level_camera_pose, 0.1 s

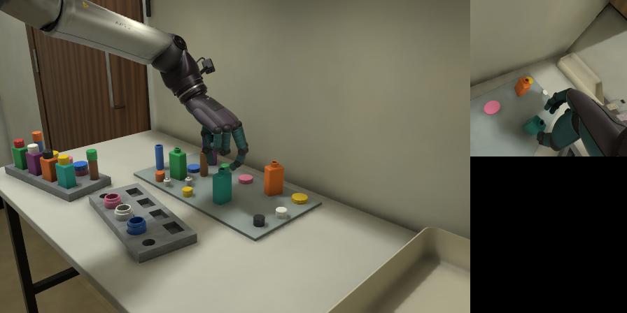R -22 325 804, 1 100 1, 87 0 -50, 43, tips 15 17 125, 24 76 125, 6 76 126, -10 40 66, -22 39 60. Base. Camera 430, 0 37 93, 100 -1 0
R494581451501600501587500450043t500500500i500500500m500500500r500500500l500500500 B500500500

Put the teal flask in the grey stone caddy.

R494582452500600500575500434043m500499500
